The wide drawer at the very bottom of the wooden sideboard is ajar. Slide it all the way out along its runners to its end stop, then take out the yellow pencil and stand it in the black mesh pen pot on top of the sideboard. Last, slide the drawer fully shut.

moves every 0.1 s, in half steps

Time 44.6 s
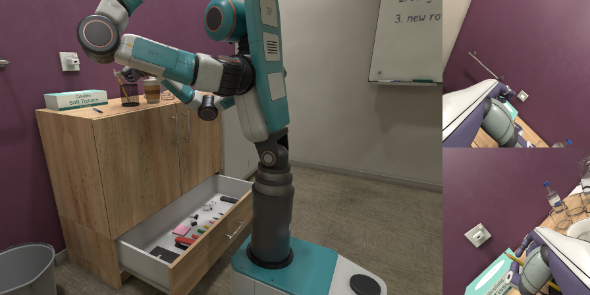C518 R381514560405529490490500599000t518532604i519560605m507533574r492529569l483531560e485553568 L432441508481528594598496521093t515510622i521397619m504395623r487394619l472399598e423487433

Rt500498500m500502510l500501509
Rm500502508r499501506
Rm500502505r500501503l500500503
Rm500501503r500501503l500501502
Rm499501503l500501502
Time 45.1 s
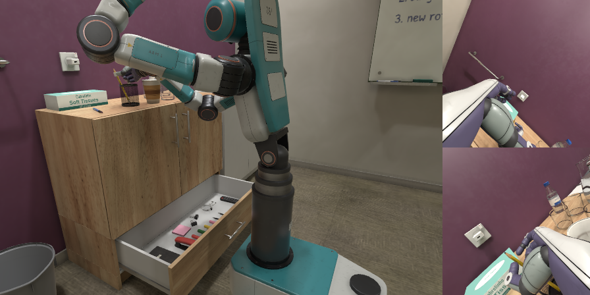C518 R381514560405529490490500599002t518532604i518564605m507535584r491531577l482532568e485553568 L432441508481528594598496521093t515510622i521397619m504395623r487394619l472399598e423487433

Rm499501503l500501504
Rm500501503
Rm500501502
R503496499
R509482500
R521464499e493494492
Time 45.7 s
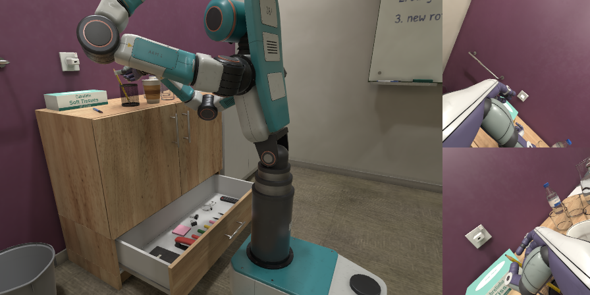C518 R382511560405529490490500599003t518532604i518564605m506536587r491531578l482532570e484553568 L432441508481528594598496521093t515510622i521397619m504395623r487394619l472399598e423487433

R536448492503500499500
R550444478508502497500
R565462457518502496500e494474524
R576490436528502494500e502480530
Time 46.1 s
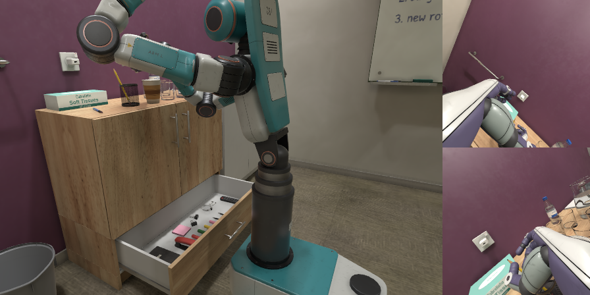C518 R394502553405532494491490599003t518532604i518564605m506536587r491531578l482532570e483549569 L432441508481528594598496521093t515510622i521397619m504395623r487394619l472399598e423487433

R582516437531500492500e510506512
R582534441531496489500e518536491
R576554454528492485500e531566475
R569568462526490484500e542582470
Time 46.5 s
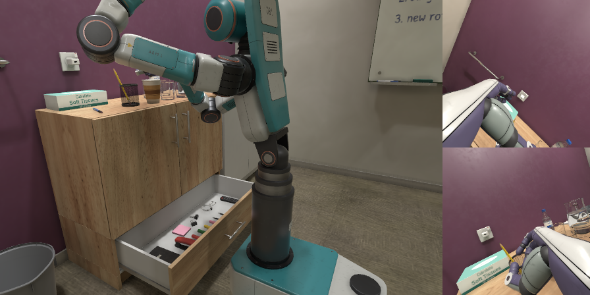C518 R412511541409541499485470594003t518532604i518564605m506536587r491531578l482532570e487556569 L432441508481528594598496521093t515510622i521397619m504395623r487394619l472399598e423487433

R562580471523490485500e552574491
R556590479521492486500e558560510
R551594484519492485500e569564502 L502498501
R548596486517492484500e572560504
